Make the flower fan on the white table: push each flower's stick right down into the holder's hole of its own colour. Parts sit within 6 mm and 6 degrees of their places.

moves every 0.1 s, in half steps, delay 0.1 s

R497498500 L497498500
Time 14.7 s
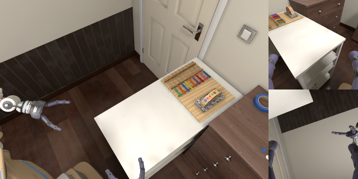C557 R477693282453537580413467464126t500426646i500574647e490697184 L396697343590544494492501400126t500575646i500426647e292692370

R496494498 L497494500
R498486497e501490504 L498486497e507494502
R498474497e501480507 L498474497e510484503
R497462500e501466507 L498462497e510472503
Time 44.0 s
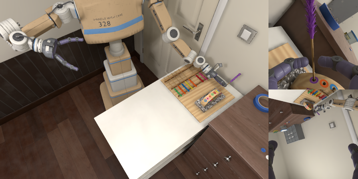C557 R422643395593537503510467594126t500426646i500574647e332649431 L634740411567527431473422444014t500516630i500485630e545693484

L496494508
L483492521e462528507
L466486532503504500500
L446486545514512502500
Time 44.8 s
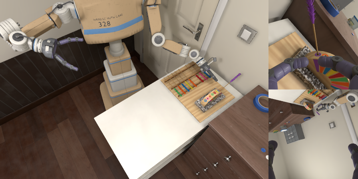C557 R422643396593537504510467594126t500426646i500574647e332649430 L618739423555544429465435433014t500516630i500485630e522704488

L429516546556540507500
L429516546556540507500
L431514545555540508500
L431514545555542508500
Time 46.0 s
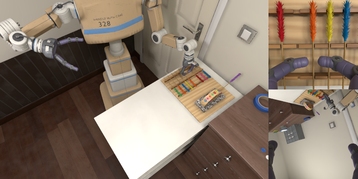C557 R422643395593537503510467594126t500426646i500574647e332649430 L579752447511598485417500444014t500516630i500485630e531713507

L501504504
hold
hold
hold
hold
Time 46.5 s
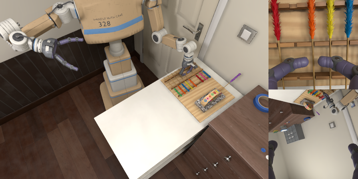C557 R422643395593537503510467594126t500426646i500574647e332649430 L578753448510598486417500445014t500516630i500485630e531713507

L503500500
hold
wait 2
L501514504
L501528504
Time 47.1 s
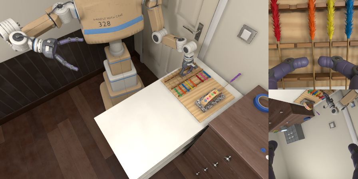C557 R422643395593537503510467594126t500426646i500574647e332649430 L579754447510598485417500445014t500516630i500485630e531713507

L501530504
L501522502
L501514502
L500510503
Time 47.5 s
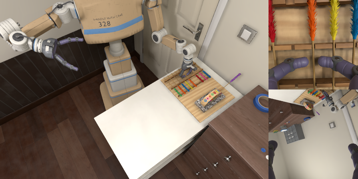C557 R422643396593537503510467594126t500426646i500574647e332649430 L579760447510598486417500445014t500516630i500485630e531713508

hold
hold
hold
Lt500494500i500505500
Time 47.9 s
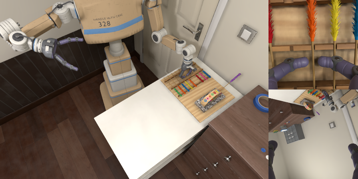C557 R422643395593537503510467594126t500426646i500574647e332649430 L579761448510598485417500445014t500516630i500485630e531713508

hold
hold
Lt500496500i500505500
L502500503t500497500i500505500
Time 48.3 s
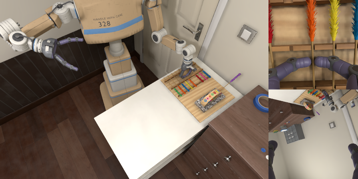C557 R422643395593537503510467594126t500426646i500574647e332649430 L579761448510598485417500445003t500509630i500490630e531713508

Lt500497500i500505500
Lt500501500i500501500
Lt500498498i500504497
hold
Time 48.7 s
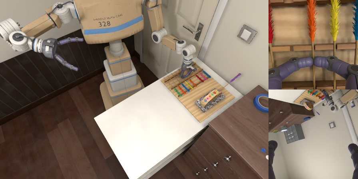C557 R422643395593537503510467594126t500426646i500574647e332649430 L579761448510598486417500445000t500509630i500492631e531713508

Lt500497498i500505497
Li500504498
L500494503
L500478503
L506456501497498500500
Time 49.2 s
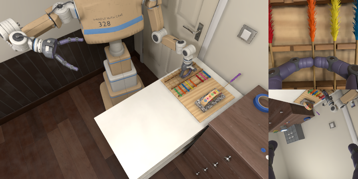C557 R422643395593537503510467594126t500426646i500574647e332649430 L579760448510598486417500445000t500508629i500494630e531713508

L522436493486492496500t500497499i500505498
L543430484471486492500
L566434473456476489500t500496498i500506497
L582446468446470487500t500495497i500507496
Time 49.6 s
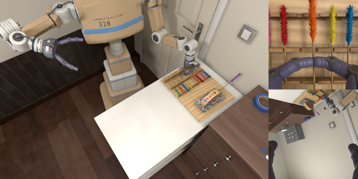C557 R422643395593537503510467594126t500426646i500574647e332649430 L585748445515595473421495439000t500508629i500494630e529712505

L592452465441468483500t500494497i500508496
L597452464438466483500i500509495
L592456465440466482500t500494496i500510494e474466431
L591458464440466482500t500493496i500511493e490462439
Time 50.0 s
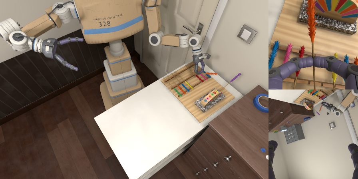C557 R422643395593537503510467594126t500426646i500574647e332649430 L604737436533575442435474429000t500507630i500494630e523707492

L591456461440464482500t500492495i500512492
L591454461438464483500
L590456459438466483500
L586458457441468483500
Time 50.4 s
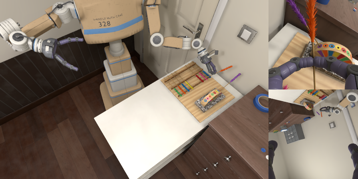C557 R422643395593537503510467594126t500426646i500574647e332649430 L623728427555542428448450431000t500507630i500494630e527700484

L572470453456476486500
L556484448470484491500
L531500455486492496500
L511508466
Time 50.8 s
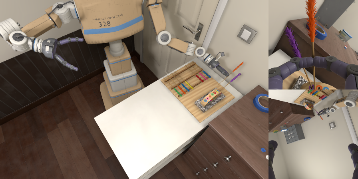C557 R422643395593537503510467594126t500426646i500574647e332649431 L637723417568517429453436440000t500506630i500494630e538696483

L500508484
L499500496
hold
hold
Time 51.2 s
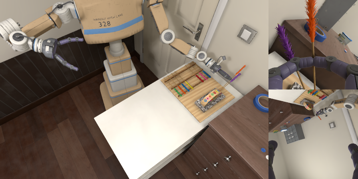C557 R422643396593537503510467594126t500426646i500574647e332649431 L637725413569516429453436440000t500506630i500494630e540695483

L494502499
L491508495
L491508495
L494504499
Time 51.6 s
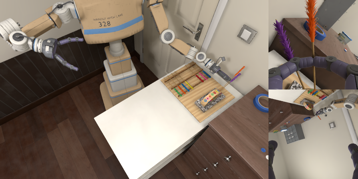C557 R422643395593537503510467594126t500426646i500574647e332648431 L636726412569516429453436440000t500506630i500494630e540695483

L496502501
L496502501
L496502501
L496502501
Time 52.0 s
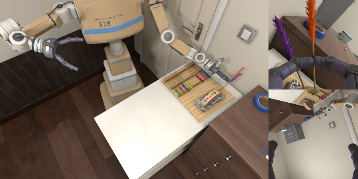C557 R422643396593537503510467594126t500426646i500574647e332648431 L635727412569516429453436439000t500506630i500494630e539695483

L497502500
L497502500
L494504499
L493506498
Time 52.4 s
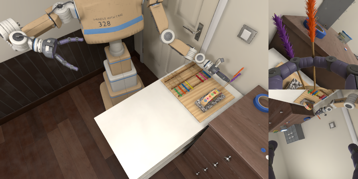C557 R422643396593537503510467594126t500426646i500574647e332648430 L635728411569516429453436439000t500506630i500494630e540695483

hold
hold
hold
L490508497i500512492
L486514496
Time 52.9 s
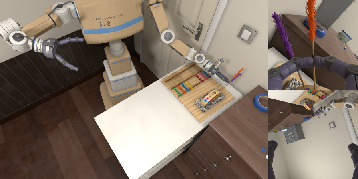C557 R422643396593537503510467594126t500426646i500574647e332648430 L635728411569516429453436439000t500506630i500494630e540695484

L483520491
L483520491
L483520491
L485516494
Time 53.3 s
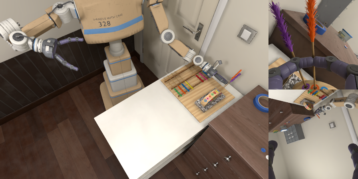C557 R422643396593537503510467594126t500426646i500574647e332648430 L632731409569516430453436439000t500506630i500494630e540696484

L488512494
L492508496
L493504498
hold
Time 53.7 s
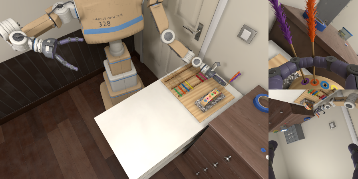C557 R422643396593537503510467594126t500426646i500574647e332648430 L631733408569516429453436440000t500506630i500494630e541696485

hold
Lt500494496i500509494
Lt500498499i500503498
Lt500501500i500499500
Lt500503500i500497500
Lt500506500i500495500
Lt500508500i500491500
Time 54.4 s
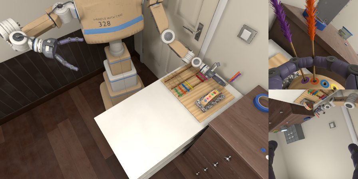C557 R422643395593537503510467594126t500426646i500574647e332649430 L630734408569517429453435440000t500508630i500492630e540696485

hold
Li500495500
Li500499500
hold
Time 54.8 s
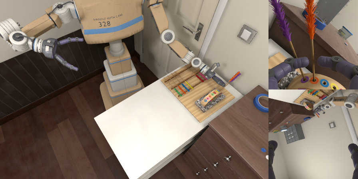C557 R422643395593537503510467594126t500426646i500574647e332648431 L630734408569516429453436440014t500516630i500485630e540696485

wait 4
L499496506
hold
L498496504
hold
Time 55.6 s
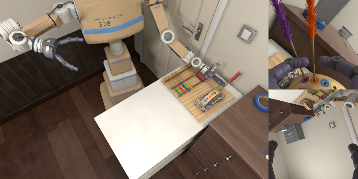C557 R422643395593537503510467594126t500426646i500574647e332648431 L630734408569516429453436440014t500516630i500485630e540696485

hold
L487494516
L472492532
L460494552510506503500
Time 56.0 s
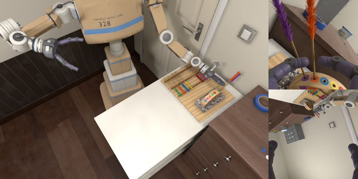C557 R422643395593538503510467594126t500426646i500574647e332648431 L628733411569517429453436440014t500516630i500485630e534698484

L458500569523514507500
L465508581539522510500
L475514584551528513500
L479518583555530515500
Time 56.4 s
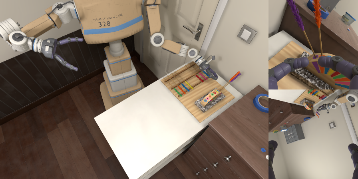C557 R422643396593537504510467594126t500426646i500574647e332648430 L620736426557538427448449432014t500516630i500485630e523703486

L480520582556530517500
L479522580556532517500
L479522580558532515500
L479522580558532515500
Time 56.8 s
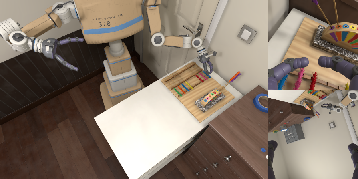C557 R422643395593537504510467594126t500426646i500574647e332648430 L616740440540566437439468428014t500516630i500485630e526705490

L481522579559532517500
L481522579559532517500
L480524577556532517500
L482524570550528514500
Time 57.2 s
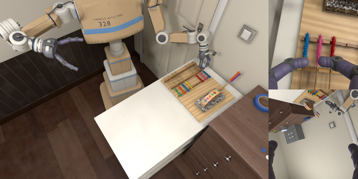C557 R422643396593537503510467594126t500426646i500574647e332649430 L610746458519592466424492436014t500516630i500485630e538708502

L485524558541524513500
L490528536527514509500
L495528519514508504500
L499518508
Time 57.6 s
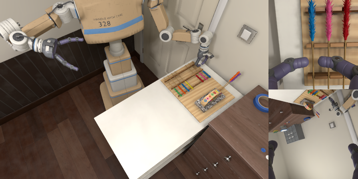C557 R422643396593537503510467594126t500426646i500574647e332649430 L608753467510598485417500444014t500516630i500485630e544708507

hold
hold
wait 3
L500500500
hold
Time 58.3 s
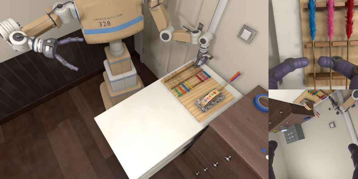C557 R422643396593537503510467594126t500426646i500574647e332648430 L608754467510598485417500445014t500516630i500485630e544708507

hold
hold
L500512503
L498526504
L498530504
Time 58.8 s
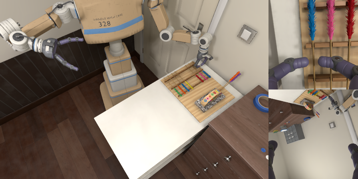C557 R422643396593537503510467594126t500426646i500574647e332648430 L608757467510598485417500445014t500516630i500485630e544709508

L500524503
L500514503
L498508501
hold
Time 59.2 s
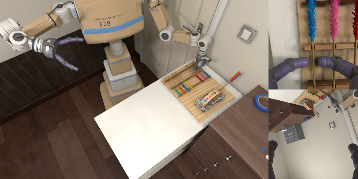C557 R422643396593537503510467594126t500426646i500574647e332648430 L608760467510598485417500445014t500516630i500485630e544709509

hold
Lt500500501
hold
hold
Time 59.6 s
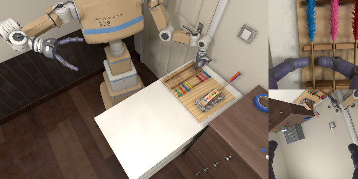C557 R422643396593537503510467594126t500426646i500574647e332648430 L608760467510598485417500445014t500515630i500485630e544709509

hold
Lt500495500i500504500
hold
Lt500495500i500504501
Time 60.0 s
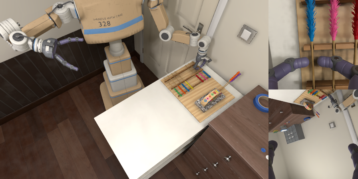C557 R422643396593537503510467594126t500426646i500574647e332648430 L607760467510598485417500445008t500512630i500487630e544709509

Lt500496500i500504500
Li500505500
Lt500497500i500505500
Lt500496500i500505500
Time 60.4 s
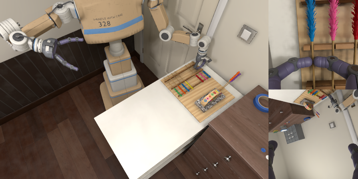C557 R422643396593537503510467594126t500426646i500574647e332649430 L608761467510598485417500445000t500508630i500492631e544709509

Lt500499499i500502498
Lt500498498i500504497
Lt500497498i500506497
hold
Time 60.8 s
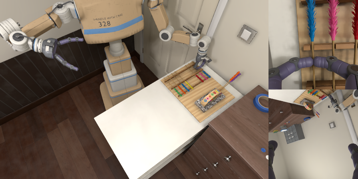C557 R422643396593537503510467594126t500426646i500574647e332649430 L608761467510598485417500445000t500507629i500493630e544709509

L501498502
hold
hold
L500478503
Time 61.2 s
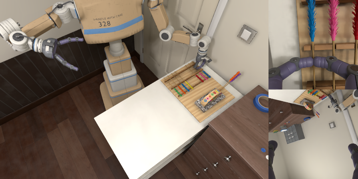C557 R422643396593537503510467594126t500426646i500574647e332648430 L608761467510598485417500445000t500507630i500494630e544709509

L502456499497498500500
L508434484488494494500
L512424467474490490500t500496497i500506496
L519426444456484484500t500495497i500507496
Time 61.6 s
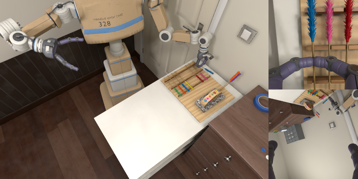C557 R422643396593537503510467594126t500426646i500574647e332648430 L609749463514596477419498442000t500507630i500494631e542708505

L528434429445480479500i500508495
L529442424442478475500
L530442422440476473500t500494496i500509494e449488448
L531442420439474474500i500510494e449482446
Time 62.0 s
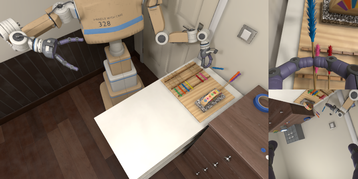C557 R422643395593537503510467594126t500426646i500574647e332648430 L615736447534577446427485433000t500507630i500494630e532706494

L531442420437476476500t500493495i500511493e457476445
L531444420439476474500
L531444420438476473500t500492495i500512492
L531444417438476473500
